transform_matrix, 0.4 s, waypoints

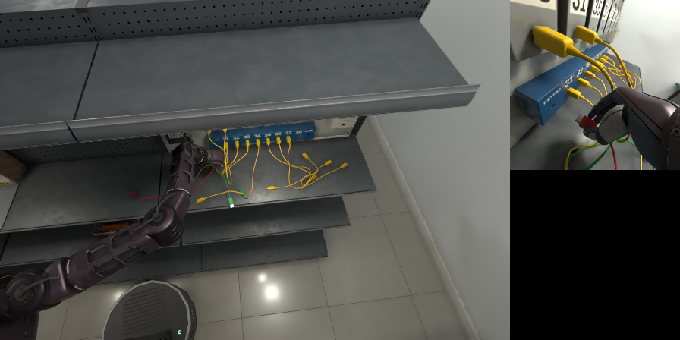R 453 -646 1142, 37 -2 -93, -15 -99 -4, 13, tips 13 25 104, 17 51 106, 3 51 105, -11 44 102, -23 46 92. Base. Camera -126 -645 2001, 48 -13 -87, -28 -96 -1
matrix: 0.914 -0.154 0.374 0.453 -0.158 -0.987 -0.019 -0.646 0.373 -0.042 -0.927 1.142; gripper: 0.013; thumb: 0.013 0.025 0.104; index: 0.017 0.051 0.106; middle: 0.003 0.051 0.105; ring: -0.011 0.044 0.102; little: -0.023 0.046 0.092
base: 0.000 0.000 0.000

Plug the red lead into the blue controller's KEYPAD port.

matrix: 0.922 -0.123 0.367 0.489 -0.121 -0.992 -0.028 -0.652 0.368 -0.019 -0.930 1.144; gripper: 0.000; thumb: 0.014 0.040 0.100; index: 0.017 0.043 0.102; middle: 0.003 0.046 0.103
base: 0.000 0.000 -0.001
